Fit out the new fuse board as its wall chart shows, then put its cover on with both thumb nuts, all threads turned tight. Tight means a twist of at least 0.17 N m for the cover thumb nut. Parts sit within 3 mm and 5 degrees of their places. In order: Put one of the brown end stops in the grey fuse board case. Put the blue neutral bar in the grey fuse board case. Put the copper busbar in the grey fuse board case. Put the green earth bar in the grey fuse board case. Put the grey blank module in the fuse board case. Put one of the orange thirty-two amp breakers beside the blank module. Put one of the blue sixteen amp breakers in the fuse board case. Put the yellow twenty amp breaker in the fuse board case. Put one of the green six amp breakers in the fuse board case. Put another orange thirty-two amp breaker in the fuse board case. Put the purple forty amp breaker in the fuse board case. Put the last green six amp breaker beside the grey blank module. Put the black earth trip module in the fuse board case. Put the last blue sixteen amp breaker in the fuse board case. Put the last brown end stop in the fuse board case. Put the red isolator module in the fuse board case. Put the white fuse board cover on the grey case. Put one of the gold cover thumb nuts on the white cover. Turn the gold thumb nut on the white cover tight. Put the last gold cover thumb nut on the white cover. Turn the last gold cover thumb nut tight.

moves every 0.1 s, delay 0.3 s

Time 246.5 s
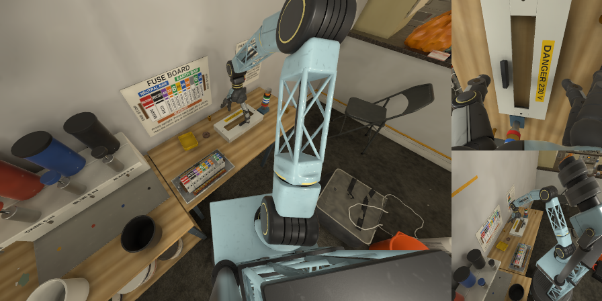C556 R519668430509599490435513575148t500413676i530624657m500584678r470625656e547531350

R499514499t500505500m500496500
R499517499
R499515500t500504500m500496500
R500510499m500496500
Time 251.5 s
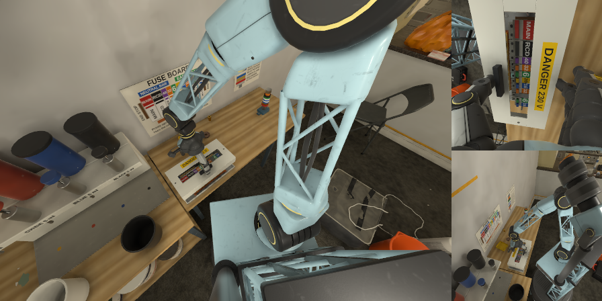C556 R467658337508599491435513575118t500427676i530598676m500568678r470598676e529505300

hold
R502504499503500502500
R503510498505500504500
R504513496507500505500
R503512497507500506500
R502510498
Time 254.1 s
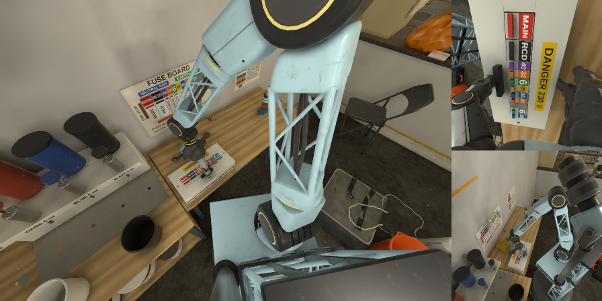C556 R467668337508599491434512574118t500427676i530598676m500568678r470598676e525509309

R500502500
R500505500
R500506500
R500505500
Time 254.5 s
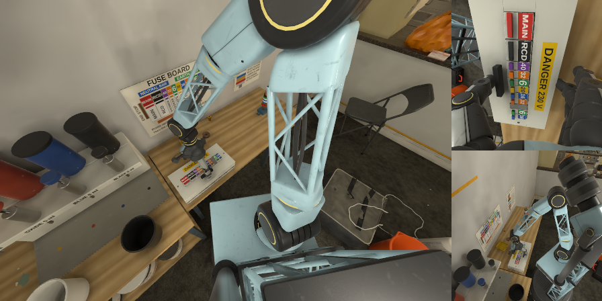C556 R467668337508599491434512574118t500427676i530598676m500568678r470598676e525509309

R501503500
R501503500
hold
hold
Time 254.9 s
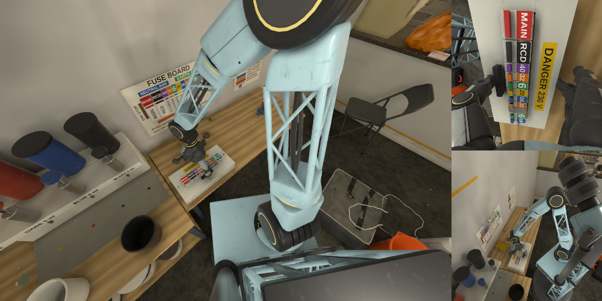C556 R467671337508599491434512574118t500427676i530598676m500568678r470598676e524510311

hold
R500501500t500524501m500463498
Rt500499500m500500501
Rm500501500
hold
Rt500500501
Rt500500501m500500501
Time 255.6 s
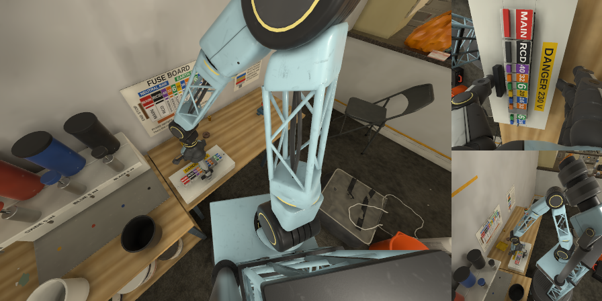C556 R467672337508599491434512574120t500426676i530598676m500569678r470598676e523510312

Rt500496501i500502499m500504501r500502499
Rt500493500i500514492m500508500r500514492
Ri500519488r500515491
Rt500497500i500517488m500504500r500513491
Rt500501500i500511491m500501500r500509494
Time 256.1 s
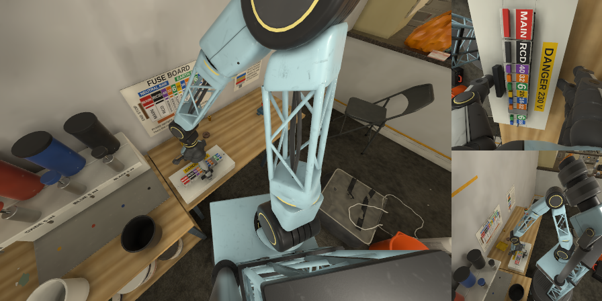C556 R467672337508599491434512574128t500422676i530599675m500573679r470599675e523510312

Ri500509492r500510492
Ri500508493r500510492
Rr500508494
Ri500507494
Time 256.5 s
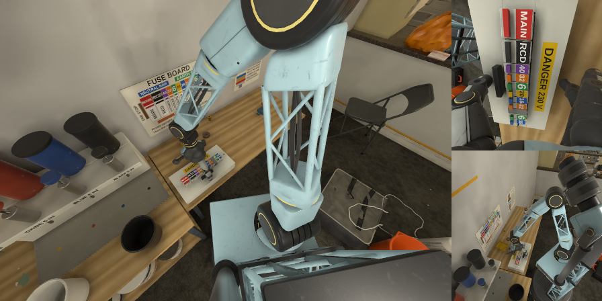C556 R467672337508599491434512574137t500418676i530616665m500579678r470615665e523510312

R501496500t500502500m500497500
R501489500t500506500m500494500
R508481506500497500500t500509500m500491500r500501499
R520476517501493500500t500510500m500490500
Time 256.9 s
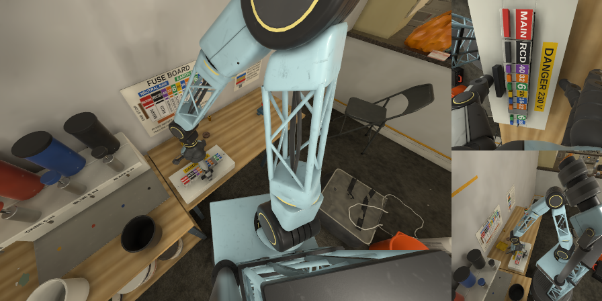C556 R467672337508599491434512574135t500420676i530621660m500578678r470624658e523510312

R535478529501489501500t500508500m500489500
R544485537501486501500t500506500m500489500
R549493541501484501500t500506500m500489500
R551497542501483501500t500506500m500489500
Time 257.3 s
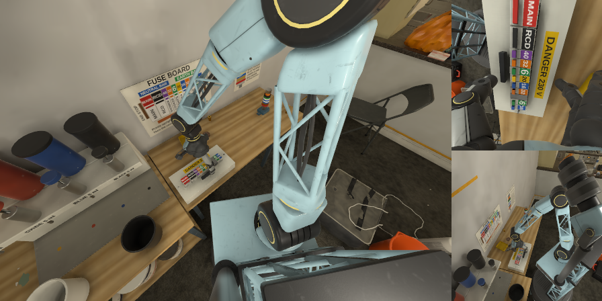C556 R473664341508599493429511570116t500429676i530624657m500568678r470623659e528507307

R553499542501483501500t500508500m500489500
R553500543501483501500t500508500m500488500
R552500543501483501500t500509500m500488500
R551500543501483501500t500509500m500488500
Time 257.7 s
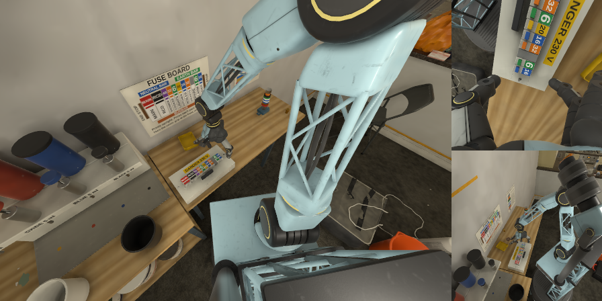C556 R493661358507600495415508552096t500435676i530624657m500555678r470623659e538505304

R552500543502483501500t500509500m500488500
R552500543502483501500t500509500m500495500
R552500542501483501500t500509500m500495500
R552500543501482501500t500510500m500496500
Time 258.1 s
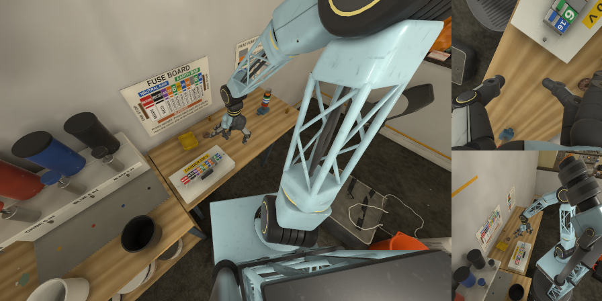C556 R514661376505600497405506529073t500444676i530624657m500541678r470623659e546506308

R552501544501482501500t500511500
R552500543501483501500t500512500
R551500543501483501500t500509498i500499501m500486496r500500499
R552500543501483501500t500502499i500500499m500500499r500502498
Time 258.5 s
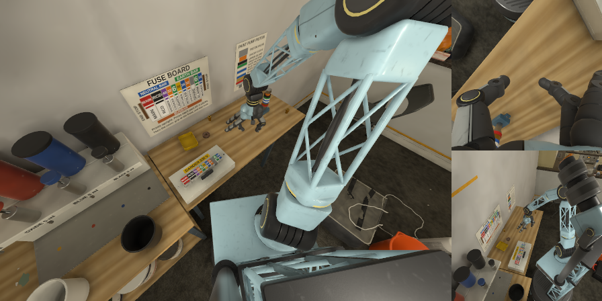C557 R536661394503600499400503504056t500455677i530624657m500534678r470623659e556510316

R552500543500483501500t500502499m500503500e538520522
R552500543500483501500i500502498r500503497
R552501543500483501500i500503497r500505496
R551501543501484501500i500503497
